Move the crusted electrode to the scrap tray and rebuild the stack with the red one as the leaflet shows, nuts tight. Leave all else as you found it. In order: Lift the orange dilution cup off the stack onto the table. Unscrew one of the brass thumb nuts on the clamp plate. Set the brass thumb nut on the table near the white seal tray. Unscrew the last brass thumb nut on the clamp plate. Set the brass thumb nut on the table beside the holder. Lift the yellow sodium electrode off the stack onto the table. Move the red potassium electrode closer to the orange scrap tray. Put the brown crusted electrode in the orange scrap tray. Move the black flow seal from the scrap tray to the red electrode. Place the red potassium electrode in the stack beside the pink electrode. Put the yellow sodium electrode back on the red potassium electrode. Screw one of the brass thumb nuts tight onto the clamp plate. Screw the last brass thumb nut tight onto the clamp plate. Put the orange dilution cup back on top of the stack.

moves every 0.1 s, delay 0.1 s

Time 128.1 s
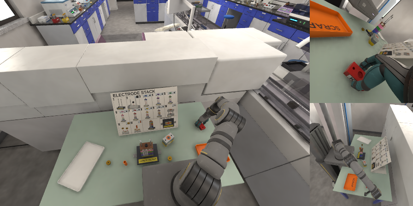C547 R583685366500600499407500464033t512515605i520561605m506561606e575600318 E492548

Rt501512498i500495499m500495498
Rt502525493i499489497m499490496
Rt504534488i498484496m499485494
Ri498484495
Rt503533488i498482495m499483494
R499499500501500500500t503532488
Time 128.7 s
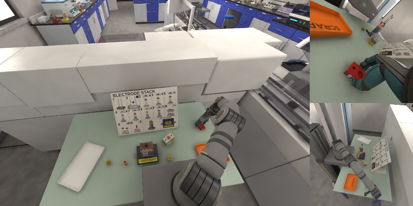C547 R583685366500600499407500464030t513518604i520560605m505560605e575600318 E492548

R499494500501504501500
R499485501501510501500
R499478503500525500500
R497476505500543500500
R497478506500558500500
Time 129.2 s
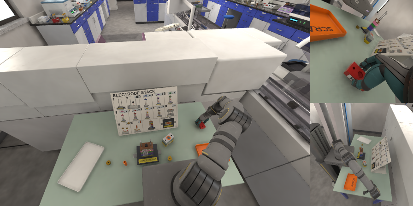C547 R582680366500600500402500481030t513517604i520560605m504560605e576595315 E492548

R497481506500565500500
R497482506500567501500
R496483506500568501500
R496483507500566500500
R496484508500563500500
